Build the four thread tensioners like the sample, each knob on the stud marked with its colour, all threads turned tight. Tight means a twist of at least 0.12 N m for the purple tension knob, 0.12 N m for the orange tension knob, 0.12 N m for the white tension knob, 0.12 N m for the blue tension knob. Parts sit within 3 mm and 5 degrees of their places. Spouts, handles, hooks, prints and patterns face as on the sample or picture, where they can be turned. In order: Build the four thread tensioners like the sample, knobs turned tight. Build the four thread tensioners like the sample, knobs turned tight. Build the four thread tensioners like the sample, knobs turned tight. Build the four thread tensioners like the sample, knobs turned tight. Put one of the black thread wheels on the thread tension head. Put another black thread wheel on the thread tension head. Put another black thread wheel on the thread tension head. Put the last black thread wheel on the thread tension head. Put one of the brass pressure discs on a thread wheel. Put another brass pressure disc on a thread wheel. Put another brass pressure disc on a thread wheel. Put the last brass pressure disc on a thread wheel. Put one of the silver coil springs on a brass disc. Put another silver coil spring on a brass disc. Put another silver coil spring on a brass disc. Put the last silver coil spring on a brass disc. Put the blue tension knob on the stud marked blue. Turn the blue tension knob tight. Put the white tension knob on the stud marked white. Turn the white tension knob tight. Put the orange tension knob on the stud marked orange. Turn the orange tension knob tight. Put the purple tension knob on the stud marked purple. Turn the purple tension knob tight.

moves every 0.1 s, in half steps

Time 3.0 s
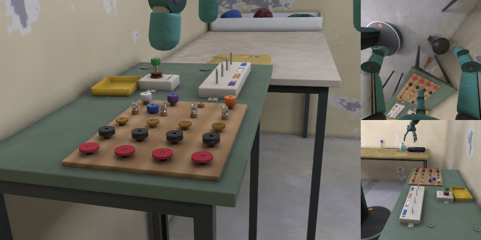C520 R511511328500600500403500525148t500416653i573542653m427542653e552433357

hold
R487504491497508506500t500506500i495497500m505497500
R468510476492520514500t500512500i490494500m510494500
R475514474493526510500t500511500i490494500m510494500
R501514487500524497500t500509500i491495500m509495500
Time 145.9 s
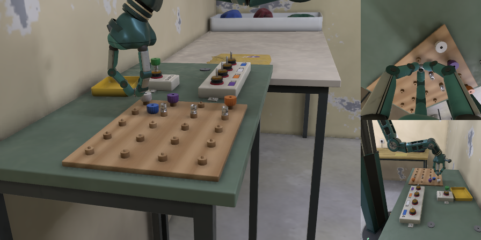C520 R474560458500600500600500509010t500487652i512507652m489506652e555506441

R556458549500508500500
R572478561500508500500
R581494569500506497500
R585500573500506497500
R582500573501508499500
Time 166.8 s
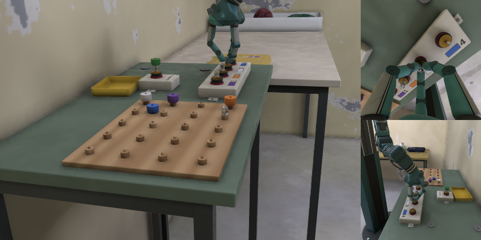C520 R532560535500600500600500492010t500487652i512507652m489506652e568500471

R500506500t500501500i499499500m501500500
R500502500t500499500i501500500m499500500
Ri501501500m499501500
Rt500498500i502501500m498501500
Rt500497500i502501500m498501500
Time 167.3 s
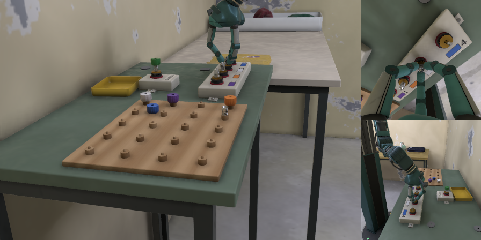C520 R532561535500600500600500492014t500485652i514508652m487507652e568500471

Rm497502500
Rt500498500
hold
Rt500499500
hold
Ri501500500
hold
R500498500
R500488500
R500476497
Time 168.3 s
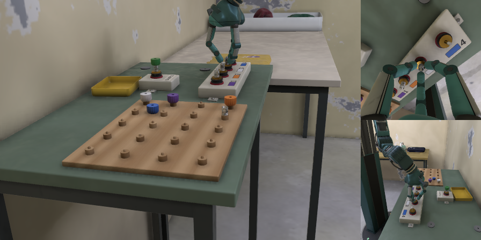C520 R532560535500600500600500492019t500482652i516509652m485509652e568500471

R498462487500498500500
R496452472
R494454451500496500500
R493468431500494500500
R491484413500494500500
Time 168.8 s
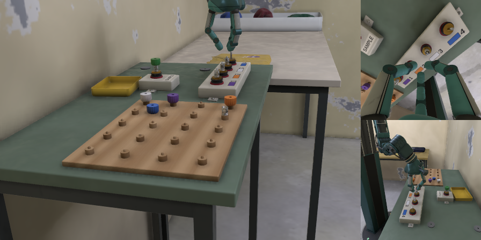C520 R530549526500600501600500495019t500482652i516509652m485509652e569504463

R489496400
R487500396497496500500
R489500397497494500500
R489500397500494500500
R489502397500494500500
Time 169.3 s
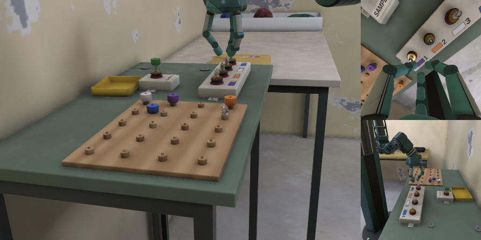C520 R527549499500600501600500499019t500482652i516509652m485509652e575509442

R489502397
R487500399497496500500
R489500397499494501500
R489502397499494501500
R489510397500494500500
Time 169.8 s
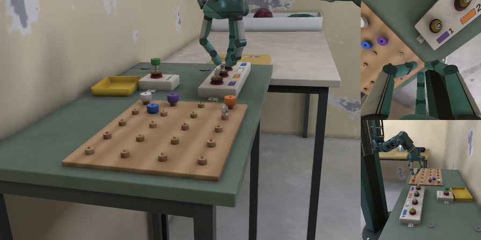C520 R524549471500600501600500504019t500482652i516509652m485509652e587509427

R487518399500494500500
R489528406499496501500
R491536418497496500500
R493542434497494500500
R494540451499494501500
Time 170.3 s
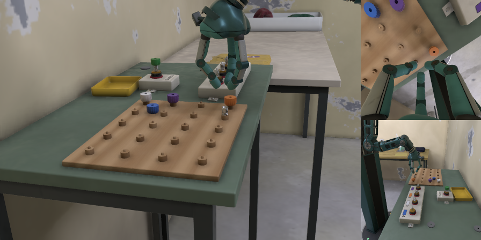C520 R521557448500600500600500509019t500482652i516509652m485509652e599507426

R497532468499496501500
R498522482499496501500
R498514493
hold
R500502500
